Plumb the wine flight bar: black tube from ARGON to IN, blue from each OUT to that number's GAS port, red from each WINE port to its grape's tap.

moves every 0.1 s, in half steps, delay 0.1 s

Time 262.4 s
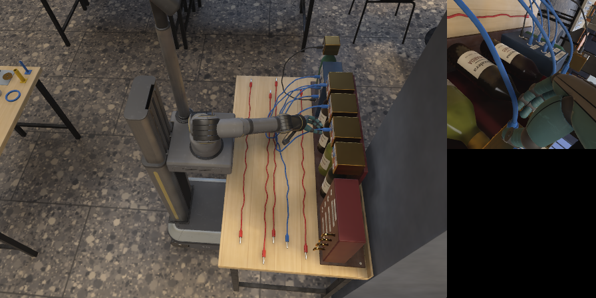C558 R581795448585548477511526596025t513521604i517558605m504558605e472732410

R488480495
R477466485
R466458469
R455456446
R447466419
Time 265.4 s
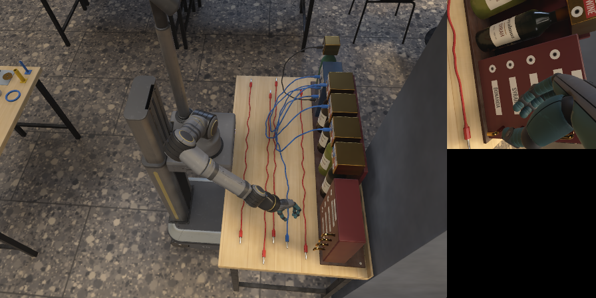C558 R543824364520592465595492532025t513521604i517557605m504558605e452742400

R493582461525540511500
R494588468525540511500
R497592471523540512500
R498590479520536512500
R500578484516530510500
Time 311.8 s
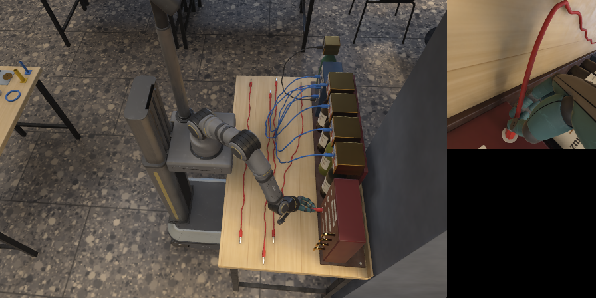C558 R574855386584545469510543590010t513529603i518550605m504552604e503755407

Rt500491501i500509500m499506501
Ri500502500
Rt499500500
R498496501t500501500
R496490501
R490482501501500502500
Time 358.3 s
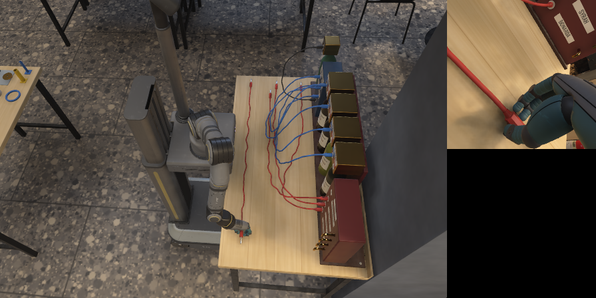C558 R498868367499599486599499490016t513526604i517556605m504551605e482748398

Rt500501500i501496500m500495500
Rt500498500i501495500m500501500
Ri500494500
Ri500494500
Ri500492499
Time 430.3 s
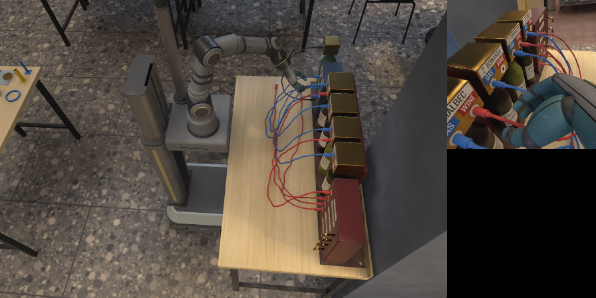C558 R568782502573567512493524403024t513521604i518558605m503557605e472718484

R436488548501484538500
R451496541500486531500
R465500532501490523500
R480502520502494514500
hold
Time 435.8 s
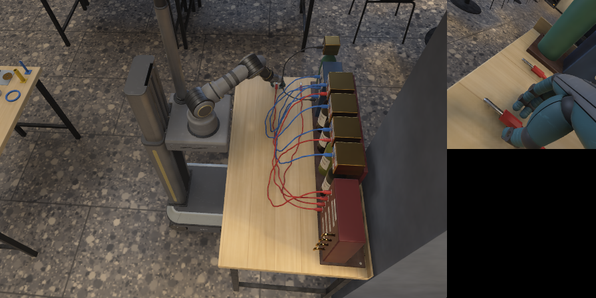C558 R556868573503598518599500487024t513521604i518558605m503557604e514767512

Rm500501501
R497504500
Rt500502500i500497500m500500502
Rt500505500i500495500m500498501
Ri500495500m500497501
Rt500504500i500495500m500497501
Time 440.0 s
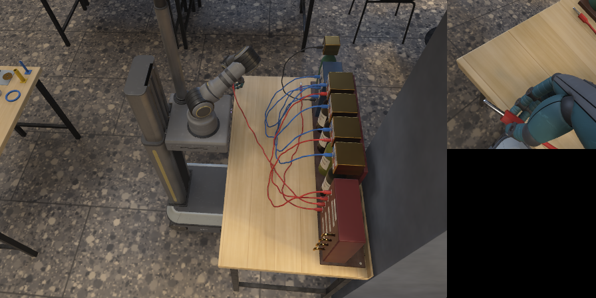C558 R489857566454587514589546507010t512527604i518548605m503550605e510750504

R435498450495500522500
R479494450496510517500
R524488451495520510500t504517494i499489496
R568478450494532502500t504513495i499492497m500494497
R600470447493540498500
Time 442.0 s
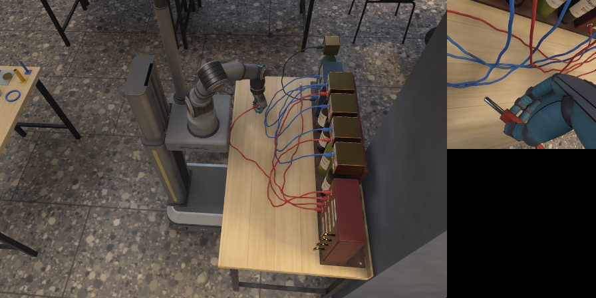C558 R522819495469589533544544422010t513527604i519549605m503549605e475723455

R527440365495538488500
R530442365496538483500e415520443
R534444367495538478500e420518458
R537448367493538477500e429516471
R540450367491538476500e443512482
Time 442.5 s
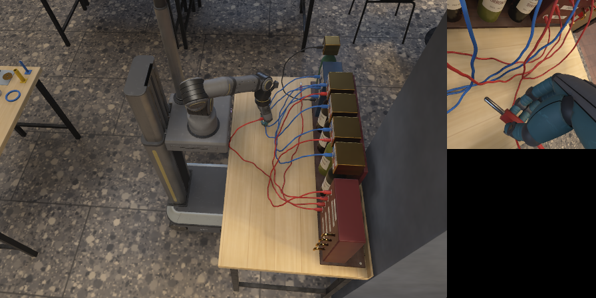C558 R528809471487592536528538412010t513527604i519549605m503549605e459727444

R544452366490538479500e461506494
R548454368489536481500e479500502
R552456370490536485500e502494509
R556460371490538488500
R562464372492538491500
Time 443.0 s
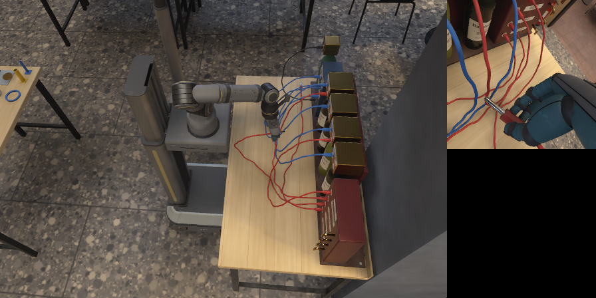C558 R539799442508595531506530405010t513527604i519549605m503549605e455727444

R566468374492534494500
R570474378493528495500
R574478386493522495500
R574484398495516497500
R570490409
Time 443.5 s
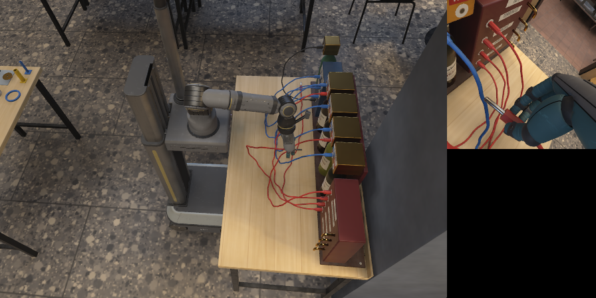C558 R552794421516595526491527404010t513527604i519549605m503549605e467730440

R566496426
R561502438
R551504452
R544506463
R532504473
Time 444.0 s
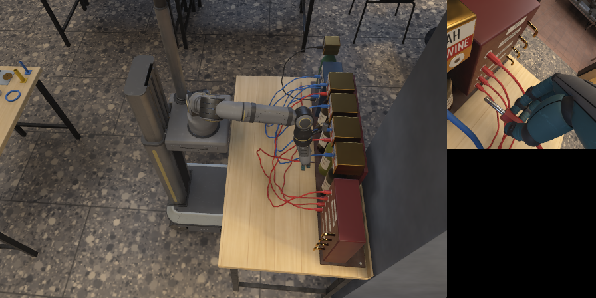C558 R564794408516596525490527404010t513527604i519549605m503549605e478738435

R523502481
Rt501516494i498489495
R506500495t501513496i498491496m501494497
hold
Ri499491497m500495497
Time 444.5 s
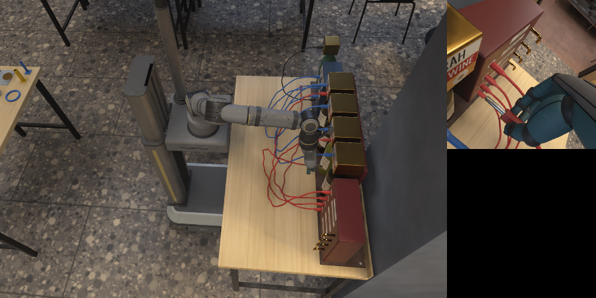C558 R566794406517596524490526404010t513526604i518549605m504549605e481740434

hold
hold
hold
R507498499
R512498498500498500500
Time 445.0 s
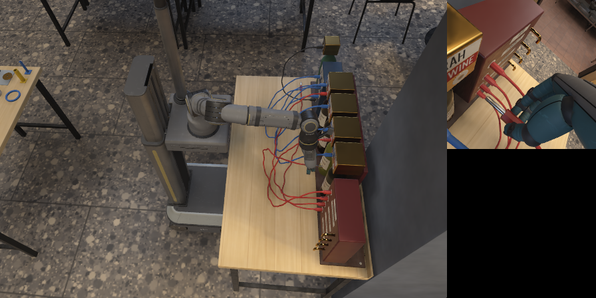C558 R567794406517596524490526404010t513526604i517549605m503549604e481740434

R523498496499496498500
R531498497499494498500
R539498496500494497500
R541496496500494497500
R539498496
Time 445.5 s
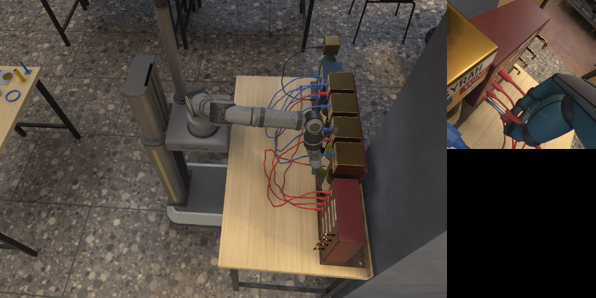C558 R573794405517595525494526404010t513526604i517549605m503549604e486743434

R533498496499498498500t500514496
R530500495497500497500
R529500497499500496500
R524500498499500493500
R521500498499502493500
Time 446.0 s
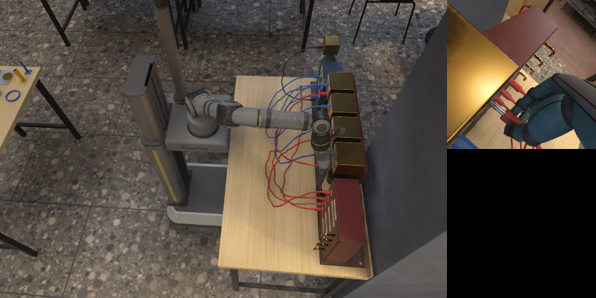C558 R578794405519595525494526404010t512526605i517549605m503549604e492746435

R517500499t501515495i500490496m501495498
R516500500499502496500t503517494i500489496
Rt505519493i500488495m501493497
Rt504520493
hold
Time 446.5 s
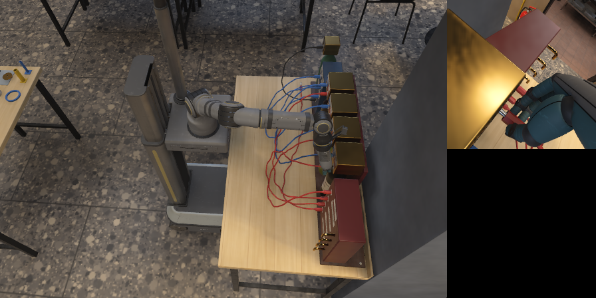C558 R580794404522595524494526404010t511527604i519548605m504549605e493747435

Ri498488495
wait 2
R501500502t502510497i500494498m500497499
R498500501t501500500i501500500m500499500
Rt500499500i501501500m500501500
Rt500499500i501501500m500502500
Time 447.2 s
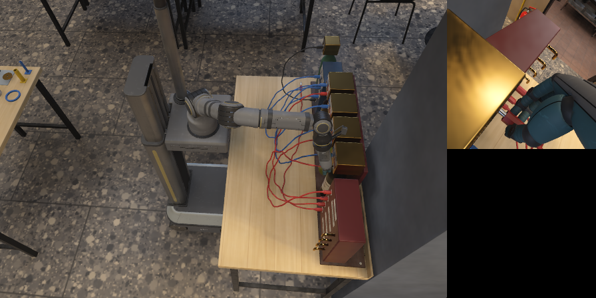C558 R580794404522595524494526404012t511525605i518550605m504550605e492747435

R498500501500500494500t500499500i500502500m500503500
R496500501499502490500t500498500i500503500m500503500
R493500501499506480500t501496500i500507500m500505500
R488500502498508473500t501498500i500505500
R486500502496512464500t501499500
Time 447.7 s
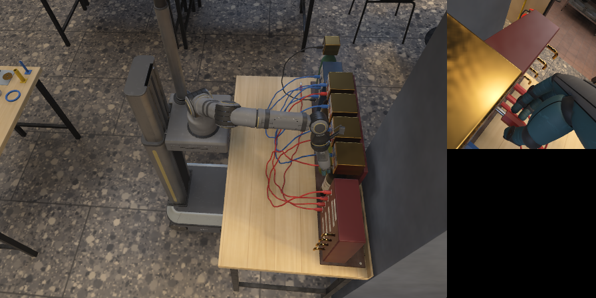C558 R580794405530593523494525403021t511522605i518556605m504555605e487744434

R483502504496514459500t501500500
R483504504495516454500m500501500
R481504505497516453500
R481504505498516452500e439464515
R481504505498516452500e448466523
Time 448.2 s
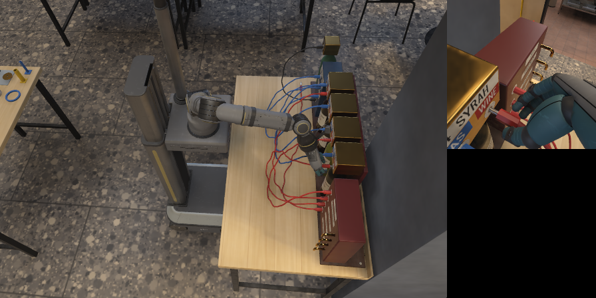C558 R577794405562577514491525404023t512522605i518557605m504557605e474736435

R483506504496516451500e459466529
R484506506496516451500
R484508506497514456500
R487508506499512462500
R490506506501510470500
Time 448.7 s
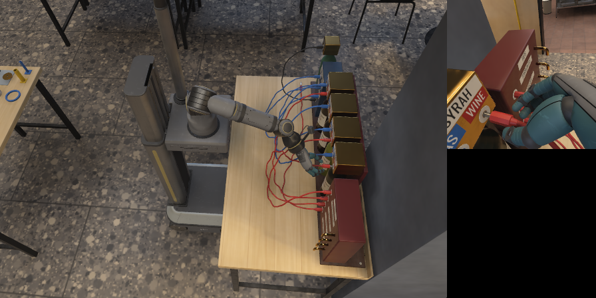C558 R575794406582557506490525404023t512522605i518557605m504557605e467730440

R494504502500508479500
R497500503500504487500
R500500500
hold
Rt500504500i500497500m500498500
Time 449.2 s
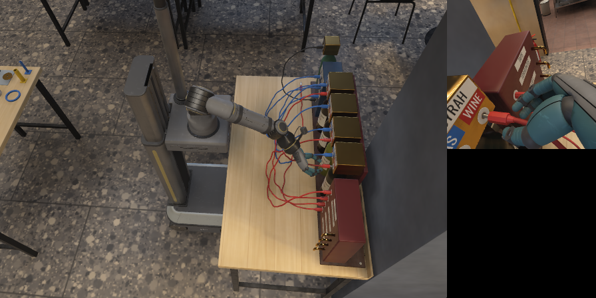C558 R574795406587548503489526404023t512522605i518556605m504557605e466731439

Rt500506500i500495500m500496500
Rt500506500i500495500m500496500
Rt500505500i500494500m500495500
Rt500505500i500494500m500495500
Rt500505500i500494500m500495500
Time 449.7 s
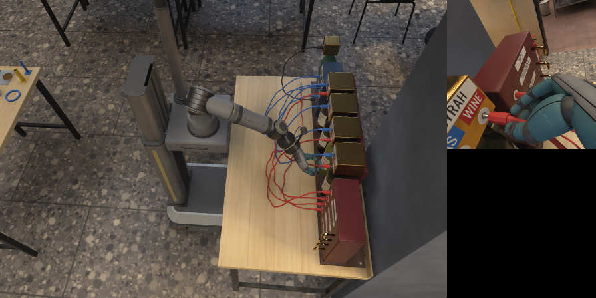C558 R574795406587549503489526404007t512530605i518548606m504550605e466731439

Rt500505500i499494500m500495500
Rt500501499i499499499m500495500
Rm500495500
Rm500495500
Rm500495500
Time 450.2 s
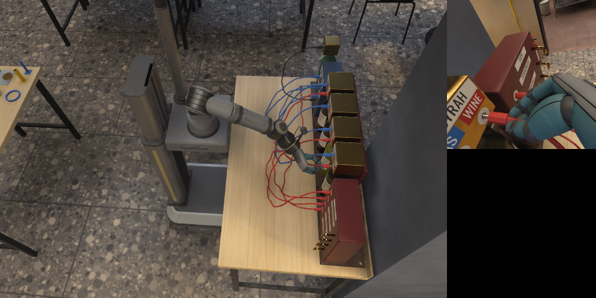C558 R574795406587549503489526404003t512530604i517547605m504543606e466731439

Rt501501500m500495500
Rt501508497i500495498m500498498
Rt503523490i499486494m500493495
Rt505535481i499478489m501489492
Rt505536479i499476487m501489493
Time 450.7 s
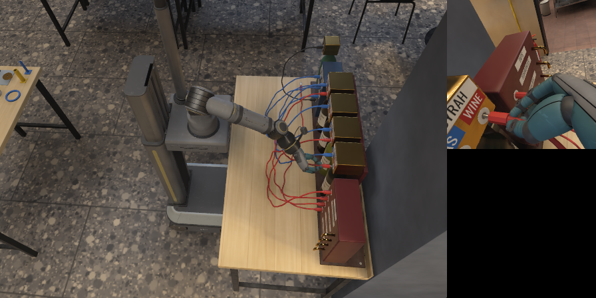C558 R574795406587548503489526404000t513532604i517546605m503539604e466731439

hold
R504500499t506535478i499475486
R510500499m501490494
R517500499
R524500498t505535478
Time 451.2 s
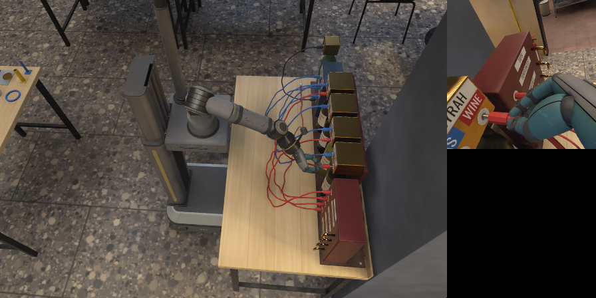C558 R574794406587549503489526404000t513533604i517547605m504538603e467731439

R530502498m501490494
R537502497
R540502498
R541502499
R540502498
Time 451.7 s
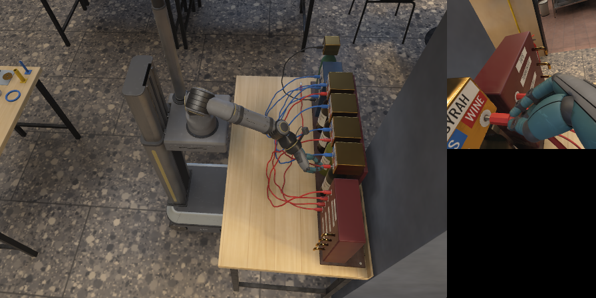C558 R577794406587549503488526404000t512533604i517547605m504538603e469732438

R533504496
R511502501
R506502500
R498502501
R494502502
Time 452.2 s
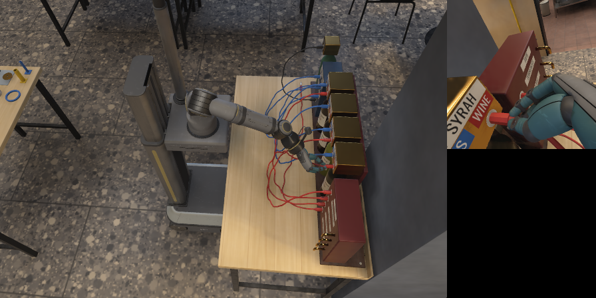C558 R577794406587548503489526404000t513533604i518547605m504538603e469732438

R494502502
hold
R496502501
hold
Ri498474486m501490494
hold
Rt505532481i498477488m501492495
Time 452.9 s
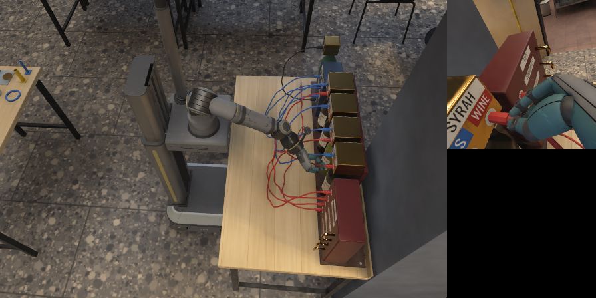C558 R577795406588548503489526404000t513533604i518546605m504538604e468732439

Rt502516492i499491495m500503499
Rt500496499i500506499m500514501
Rt500488501i500512500m500518501
Rt500485502i500511500m500519502
hold
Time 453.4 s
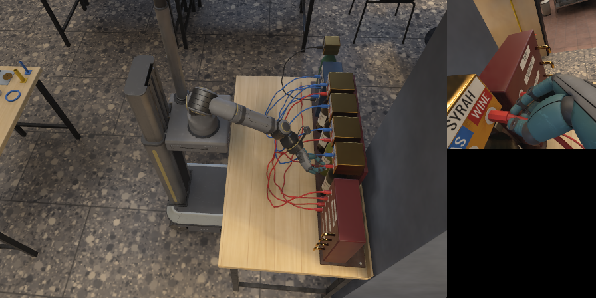C558 R576795406587548503489526404013t513527604i518554605m503552604e468732439

Rt500496500i500502500m500504500
Rm500499500
R500496500
R496490501
R488480505
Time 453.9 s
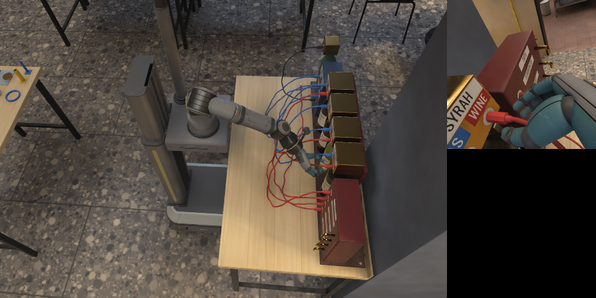C558 R576794406587548503489526404025t513521604i518558605m503558605e468731439

R479468515500498503500
R465458532498494510500e472454566
R454450554499488517500e467440601
R448450572497486521500e468438626
R450462584498484525500e460454607
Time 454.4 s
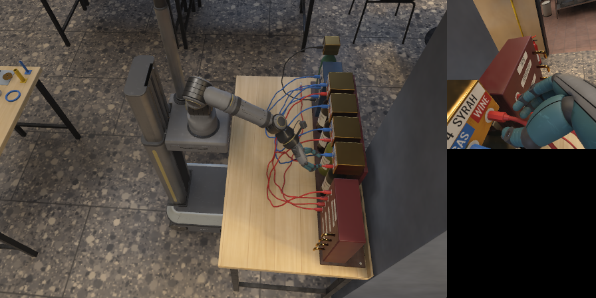C558 R569786413584554507492524403025t513521604i518558605m503558605e462722453

R453474590496482527500e438486539
R453478600497480531500
R448470609496478532500
R447468620497476534500
R449474629497476537500
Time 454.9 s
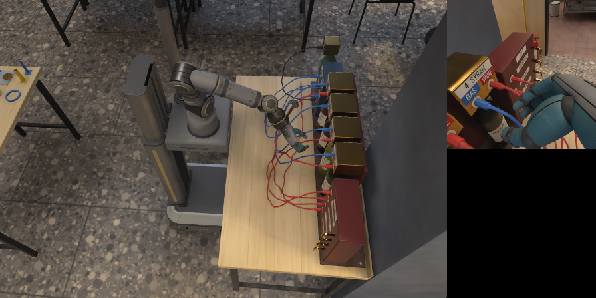C558 R560782431572568514499521402025t513521604i518558605m503558605e449722454

R457486633497474537500e479514478
R463494636497474537500e502502493
R470504635496474535500e521498498
R476512633494472534500e538496492
R482518622493470529500e545498491
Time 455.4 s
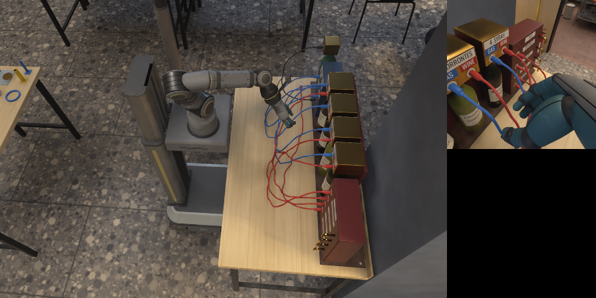C558 R550781460548585522512519402025t513521604i518558605m503557605e449724452

R488520612492464525500e547500487
R490522600491460518500e542500491
R492522590489456512500
R493522582489454509500
R495522578490454506500
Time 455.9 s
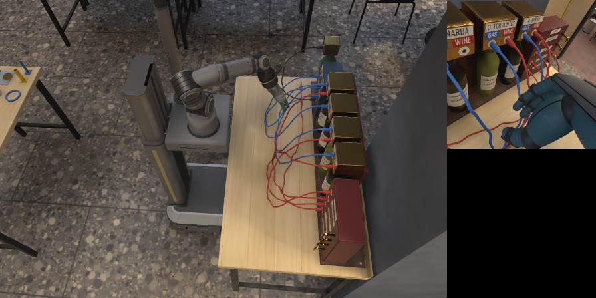C558 R547786481530592526535514408025t513521604i518558605m503557605e457723451

R497520574490452506500
R495520572490452503500
R494520568490452503500e517496511
R494520568490452503500e514496514
R494520565490452503500e516494516
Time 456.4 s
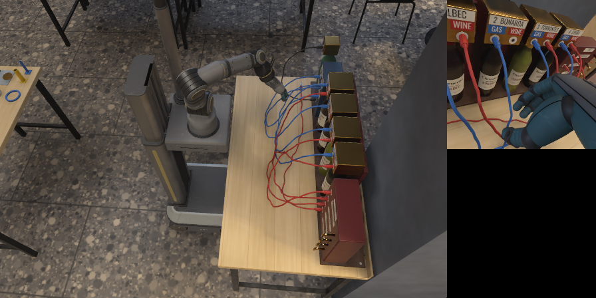C558 R545790495519595526563509423025t513521604i518558605m503557605e461722452

R494520565490452503500e517496514
R492518565490452503500e519496513
R490518563490452503500e517496514
R489516564491452502500
R488516563490452501500
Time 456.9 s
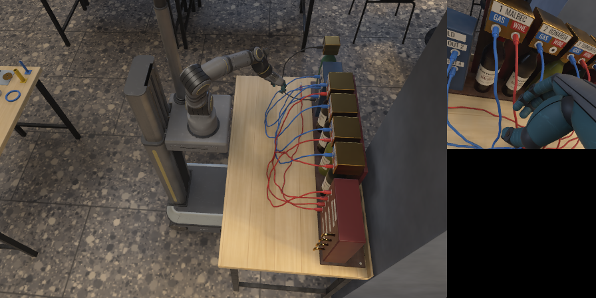C558 R543794508508597523585506447025t513521604i518558605m503557605e464721456

R486514564490452501500
R485514563490452501500
R485512560493456501500
R487512553493460501500e511494519
R491508539496470501500e507494518
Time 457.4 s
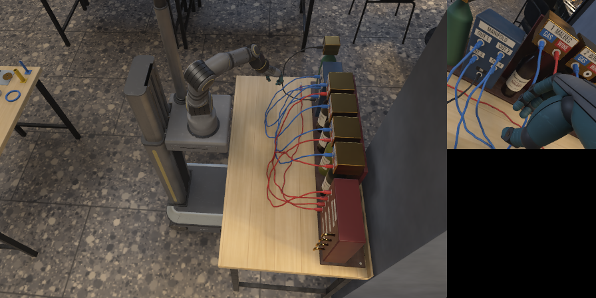C558 R540797521501598518597503476025t513521604i518558605m503557605e468721459

R495506528496478501500
R497502515
R498502507500494500500
hold
hold
